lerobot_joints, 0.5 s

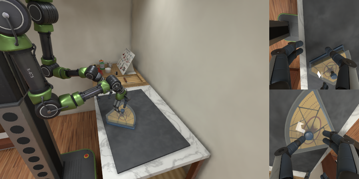R joints -16 -3 105 11 -66 162, 483 -90 998, -3 -3 -100, -84 -54 4, 46, tips 0 -33 145, 12 31 147, -12 31 147. L joints -32 -17 117 -22 -67 -145, 383 79 995, -1 0 -100, 100 2 -1, 60, tips 0 39 145, 12 -38 147, -12 -38 147. Torso joints 822. Base. Camera 323 -819 1585, 28 82 -50, 95 -31 4
{"right_j1.pos": -16.0, "right_j2.pos": -2.8, "right_j3.pos": 105.3, "right_j4.pos": 10.7, "right_j5.pos": -66.1, "right_j6.pos": 161.6, "right_grip.pos": 37, "right_thumb_x.pos": 0.0, "right_thumb_y.pos": -32.5, "right_thumb_z.pos": 145.4, "right_index_x.pos": 11.5, "right_index_y.pos": 30.9, "right_index_z.pos": 146.7, "right_middle_x.pos": -11.5, "right_middle_y.pos": 31.1, "right_middle_z.pos": 146.6, "left_j1.pos": -31.8, "left_j2.pos": -16.6, "left_j3.pos": 117.1, "left_j4.pos": -22.2, "left_j5.pos": -67.2, "left_j6.pos": -144.8, "left_grip.pos": 47, "left_thumb_x.pos": 0.0, "left_thumb_y.pos": 39.0, "left_thumb_z.pos": 144.9, "left_index_x.pos": 11.5, "left_index_y.pos": -37.8, "left_index_z.pos": 146.7, "left_middle_x.pos": -11.5, "left_middle_y.pos": -38.1, "left_middle_z.pos": 146.7, "t1.pos": 822.3, "forward.pos": 0.0, "left.pos": 0.0, "turn_left.pos": 0.0}

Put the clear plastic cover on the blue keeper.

{"right_j1.pos": -8.0, "right_j2.pos": -15.4, "right_j3.pos": 124.7, "right_j4.pos": 10.2, "right_j5.pos": -73.3, "right_j6.pos": 162.4, "right_grip.pos": 37, "right_thumb_x.pos": 0.0, "right_thumb_y.pos": -32.2, "right_thumb_z.pos": 145.5, "right_index_x.pos": 11.5, "right_index_y.pos": 32.0, "right_index_z.pos": 146.5, "right_middle_x.pos": -11.5, "right_middle_y.pos": 31.7, "right_middle_z.pos": 146.5, "left_j1.pos": -31.7, "left_j2.pos": -16.5, "left_j3.pos": 117.0, "left_j4.pos": -22.1, "left_j5.pos": -67.1, "left_j6.pos": -145.0, "left_grip.pos": 48, "left_thumb_x.pos": 0.0, "left_thumb_y.pos": 38.9, "left_thumb_z.pos": 145.0, "left_index_x.pos": 11.5, "left_index_y.pos": -38.5, "left_index_z.pos": 146.8, "left_middle_x.pos": -11.5, "left_middle_y.pos": -38.6, "left_middle_z.pos": 146.7, "t1.pos": 822.3, "forward.pos": 0.0, "left.pos": -0.1, "turn_left.pos": 0.0}
